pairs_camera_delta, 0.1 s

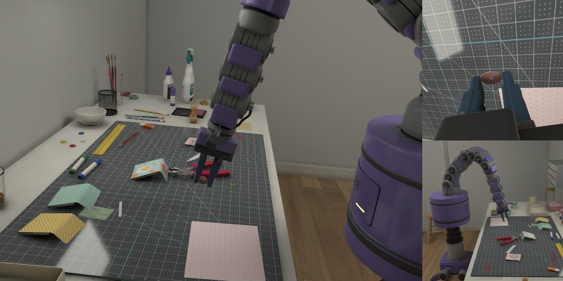R -19 96 965, -30 89 33, 95 30 8, 25. Base. Camera 524, 7 -93 -35

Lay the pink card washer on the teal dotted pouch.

position x=-56 y=-7 z=-2 rotation rx=-5.1 ry=+11.6 rz=+8.5 grip=-3 | base forward=+0 left=+0 turn_left=+0.0
